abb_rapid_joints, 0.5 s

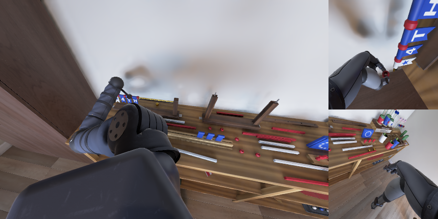R joints 72 48 -49 121 -121 103 -124, 511 -201 1177, 0 0 -100, 100 0 0, 96, tips 15 -12 123, 21 106 124, 4 106 125, -13 107 122, -28 104 102. L joints -50 26 81 102 11 -68 -12, -59 801 1023, -68 38 -63, -51 -86 3, 9, tips 15 -30 124, 15 -61 125, 6 -45 63, -10 -43 56, -22 -42 51. Torso joints 774. Base. Head 70 46. Camera 77 76 1487, 24 65 -72, 94 -34 0
T_ROB_R: MoveAbsJ [72.3,48.0,-48.7,121.0,-121.2,102.6,-123.6], vmax, fine, tool0;
T_ROB_R: g_MoveTo 96.0;
T_ROB_R: Set_thumb [15.0,-12.0,123.1];
T_ROB_R: Set_index [21.1,105.6,124.2];
T_ROB_R: Set_middle [4.0,106.3,125.3];
T_ROB_R: Set_ring [-12.5,106.7,121.6];
T_ROB_R: Set_little [-28.1,104.4,102.2];
T_ROB_L: MoveAbsJ [-49.6,25.8,81.5,101.5,10.6,-68.2,-12.4], vmax, fine, tool0;
T_ROB_L: g_MoveTo 8.5;
T_ROB_L: Set_thumb [15.3,-29.7,124.0];
T_ROB_L: Set_index [15.4,-61.5,125.0];
T_ROB_L: Set_middle [6.4,-45.0,62.9];
T_ROB_L: Set_ring [-10.0,-43.3,55.7];
T_ROB_L: Set_little [-21.8,-41.5,50.9];
Set_torso [773.8];
Set_base [0.0,0.0,0.0];
Set_head [70.0,45.9];

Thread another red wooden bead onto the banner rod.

T_ROB_L: MoveAbsJ [-47.3,26.5,79.2,86.1,2.1,-52.2,-11.6], vmax, fine, tool0;
T_ROB_L: g_MoveTo 0.0;
T_ROB_L: Set_thumb [16.5,-46.2,119.0];
T_ROB_L: Set_index [18.2,-46.7,119.6];
T_ROB_L: Set_middle [6.4,-45.1,62.8];
T_ROB_L: Set_ring [-10.1,-43.6,55.5];
T_ROB_L: Set_little [-21.2,-40.9,51.0];
Set_head [69.9,45.8];
